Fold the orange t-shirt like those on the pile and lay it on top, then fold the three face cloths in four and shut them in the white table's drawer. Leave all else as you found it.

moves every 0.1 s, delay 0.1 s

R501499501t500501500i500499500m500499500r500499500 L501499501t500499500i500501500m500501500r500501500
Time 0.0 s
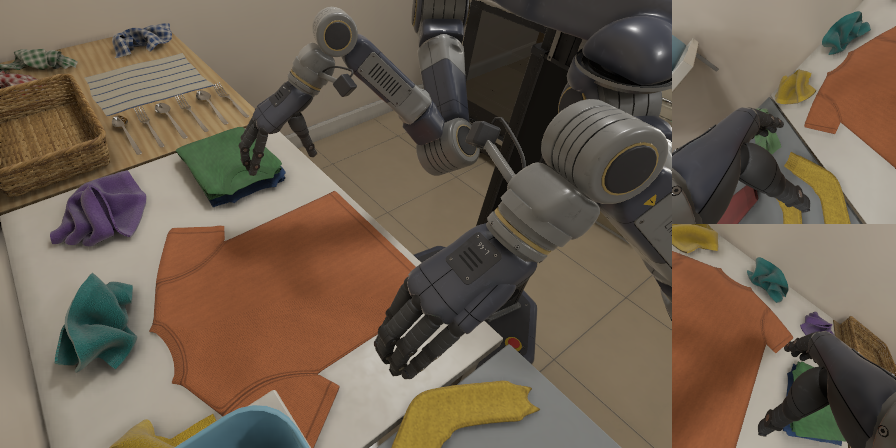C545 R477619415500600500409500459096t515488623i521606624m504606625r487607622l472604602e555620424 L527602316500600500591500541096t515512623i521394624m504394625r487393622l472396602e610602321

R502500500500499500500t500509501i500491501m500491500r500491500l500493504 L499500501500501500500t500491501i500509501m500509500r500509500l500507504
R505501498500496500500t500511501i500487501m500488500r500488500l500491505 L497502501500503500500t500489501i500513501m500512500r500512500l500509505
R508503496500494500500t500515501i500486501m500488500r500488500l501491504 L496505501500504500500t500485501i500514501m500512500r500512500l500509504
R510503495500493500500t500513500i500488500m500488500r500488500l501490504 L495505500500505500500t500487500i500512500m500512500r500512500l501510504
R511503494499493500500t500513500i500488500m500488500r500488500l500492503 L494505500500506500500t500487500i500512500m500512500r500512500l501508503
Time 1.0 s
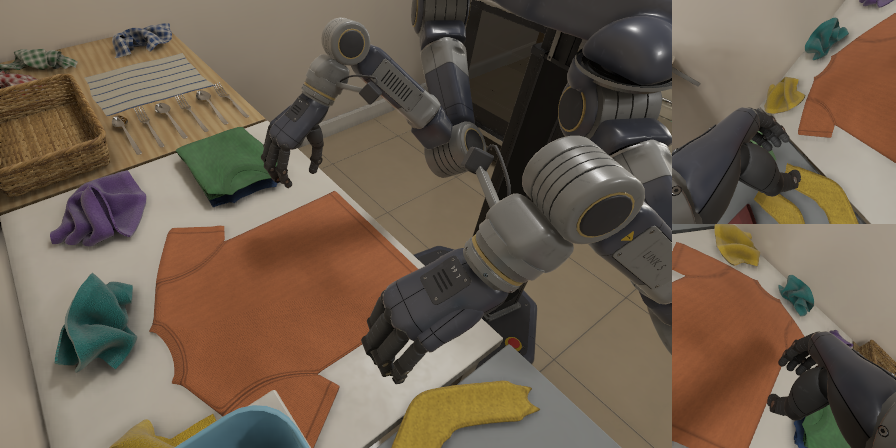C545 R486623408500600500421500439040t515519624i521575626m504575625r488576622l472578610e560623427 L522608315500600500597500525041t515481624i521424626m504425625r488425622l473422610e607605322

R516505489500488500500t500505499i500495499m500497499r500498500l500498500 L491510499500509500500t500495499i500505499m500503499r500501500l500503500
R517506489500487500500t501519495i500488498m500492499 L490510499500509500500t502481495i500512498m500508499r500501500
R518506488499487500500t500504500i500498500m500499500e509502503 L490510499500509500500t501496500i500502500m500501500
R518506488499487500500t501513497i500494499m500497499l500499500 L490511499500510500500t501487497i500506499m500503499
R519506488500486500500t499488503i500507501m500502501 L489511498500510501500t499512503i500493501m500498501
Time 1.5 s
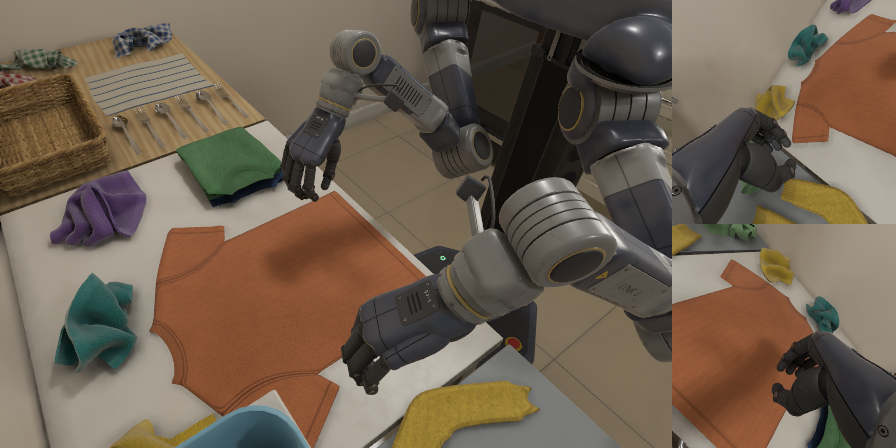C545 R495626401500600500438500422022t516531622i521567624m504571625r488573622l472575609e564626429 L516614314501600500600499507022t516468622i521433624m504429624r488427622l472425609e604608322

R519507487500485499500i500505501 L489511498499511501500i500495501
R520507487500485499500 L489512499499511500500m500498501
R520507487500485500500 L488512499500511500500e491500500
R520507486499485500500 L488512498500511500500e491498499
R521507486499485500500 L489512498500511500500
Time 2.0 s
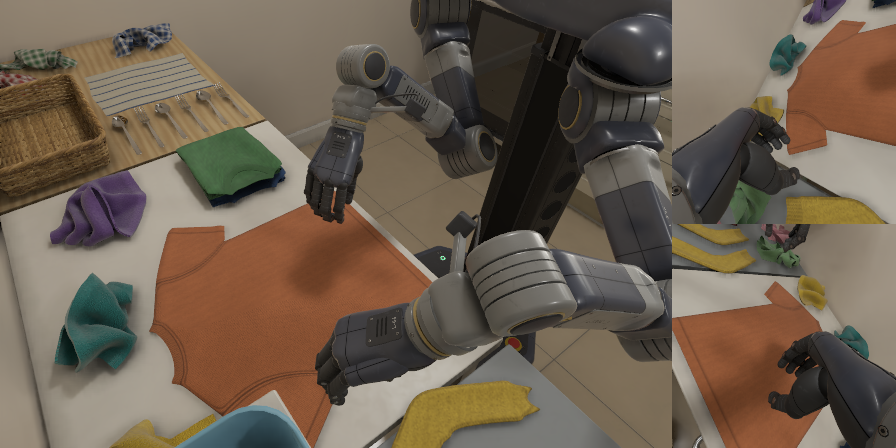C545 R506630393500600500462500407035t515522625i521572626m504572625r488573622l472575609e568628432 L510621312500600500599500486036t515478625i521428625m504428625r488427622l472426609e599609323

R521507487500485500500 L488511498500511501500
R520507487500485500500e506500502 L488511498500511501500
R520507487500485500500 L488512498499510500500
R520507487500486500500 L489512499499510500500
R520507487500486499500 L489511499500510500500
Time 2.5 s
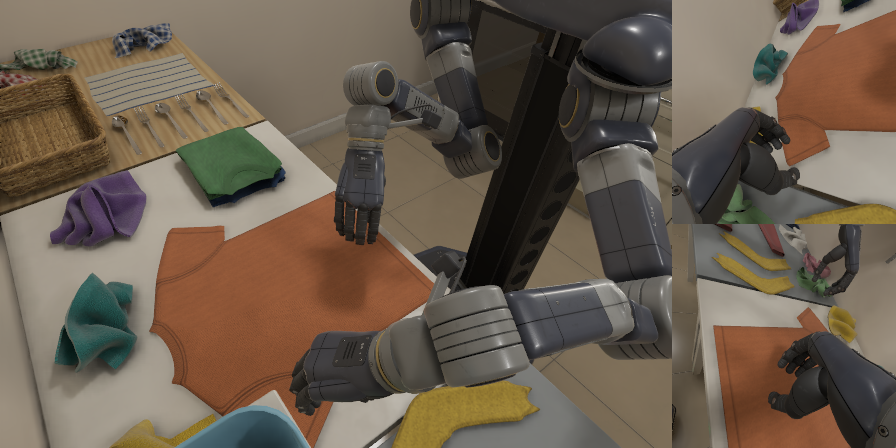C545 R517635385500600500490500400035t515521625i521572626m504572625r488573622l472575609e571630434 L503628310500600500594500466036t515478625i521428626m504428625r488427622l472426609e592609323

R519506487499486499500 L489511499500510500500
R518506488499486500500 L489511498500510500500
R517506489500487500500 L490510498500510500500
R517506489500488500500 L491509499500509501500
R516505489499488500500 L491509499499509501500
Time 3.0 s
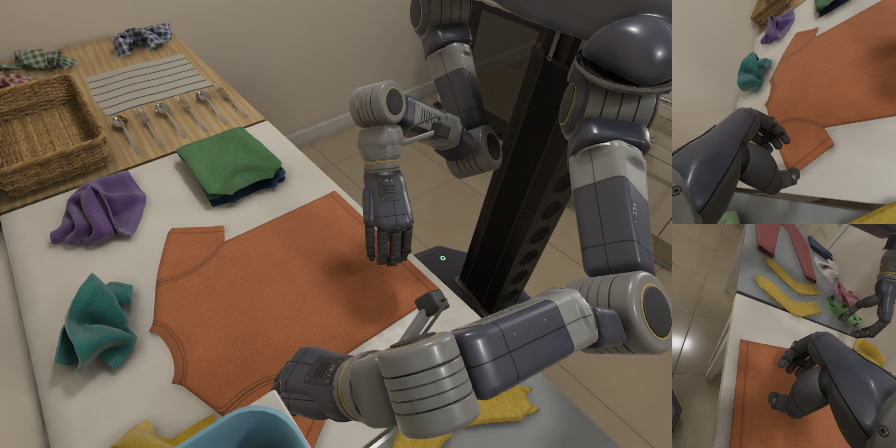C545 R527639377500600501517500401035t515521625i521572626m504572625r488573622l472575609e572631435 L497635309500600501586500449036t515478625i521428626m504428625r488427622l472426609e583607324

R516505490499489500500e502497498 L491509499499509500500
R515505491500489500500e502496497 L492508499500508500500
R514505491500490500500 L493508499500507500500
R512504492499491500500 L493507499500506500500
R511503493499492500500 L493506500499506500500
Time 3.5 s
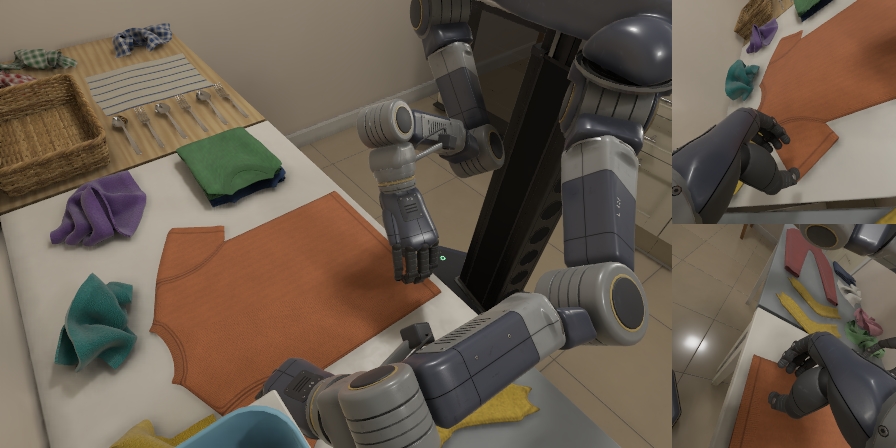C545 R535642371500600500537500407035t515521625i521572626m504572625r488573622l472575609e573630434 L492640308500600500577500436036t515478625i521428626m504428625r488427622l472426609e575604325

R510503494500492500500 L494505501499506500500
R509503495500493500500 L496505501500505500500
R508502495500494500500 L496504500500504500500
R506501497 L497502500
L499500501500501500500
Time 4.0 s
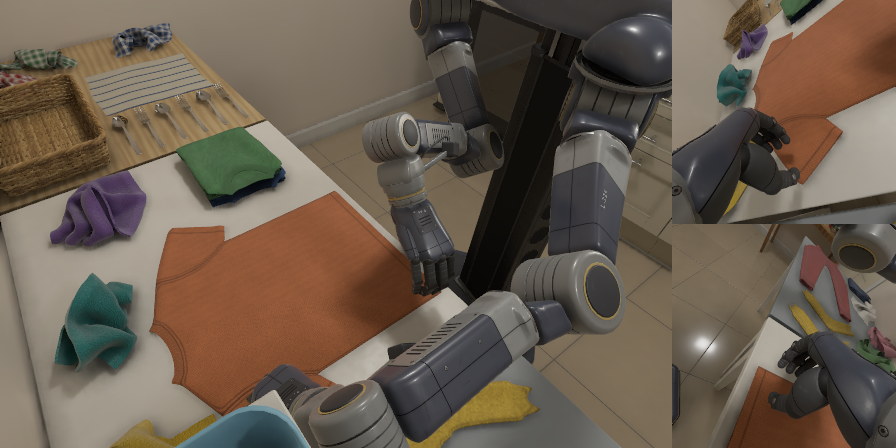C545 R539644367500600500549500413035t515521625i521572626m504572625r488573622l472575609e572629433 L489643307500600500570500429036t515478625i521428626m504428625r488427622l472426609e568601327

hold
L501499502
hold
hold
R501499501500499500500
R501499502 L501498502
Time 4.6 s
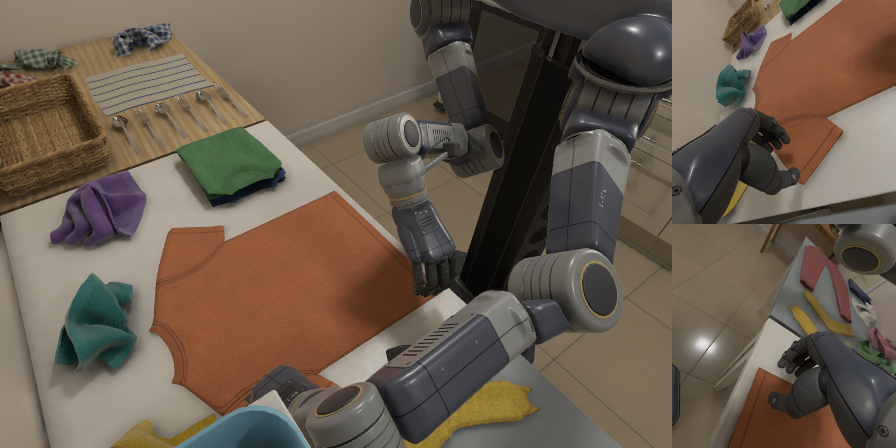C545 R540644367500600500549500413035t515521625i521572626m504572625r488573622l472575609e572629433 L488644307500600500570500429036t515478625i521428626m504428625r488427622l472426609e567601327

hold
L501499502
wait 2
R500501501 L501501501
R500504502 L500503501
R500507503 L500506501
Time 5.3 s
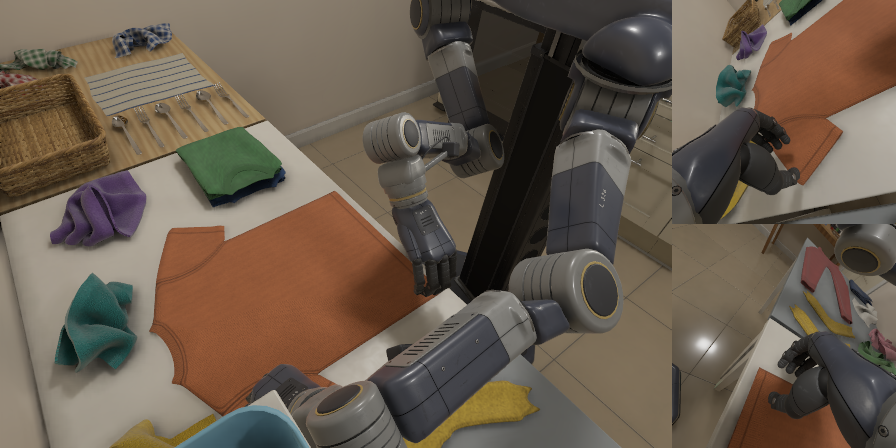C545 R540644367500600500549500413035t515521625i521572626m504572625r488573622l472575609e572629434 L489644307500600500570500429036t515478625i521428626m504428625r488427622l472426609e567601327

R500509503499499500500 L499509502
R499511503 L499511502
R499512503500499500500 L499511501
R499511503500498500500 L499510500
R499510503e500501502 L499509501
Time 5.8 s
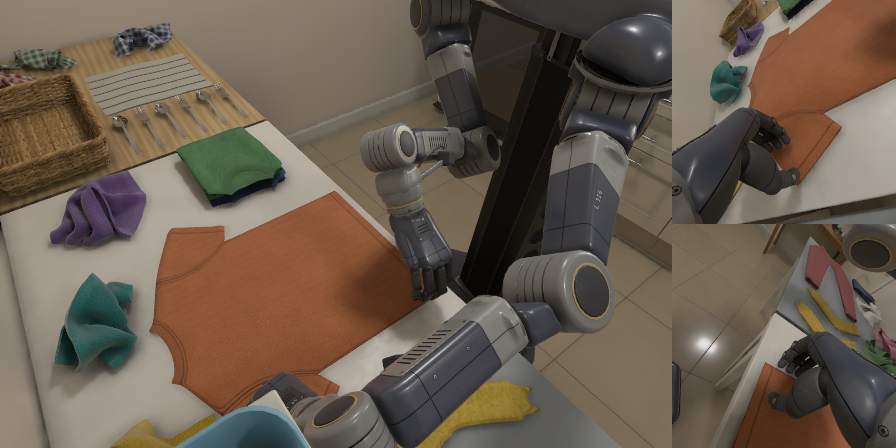C545 R539649368500600500551500414035t515521625i521572626m504572625r488573622l472575609e572632436 L488649307500600500570500429036t515478625i521428626m504428625r488427622l472426609e566603328

R499507502 L500507502
R500505502500499500500 L500504502
L500502501
hold
hold
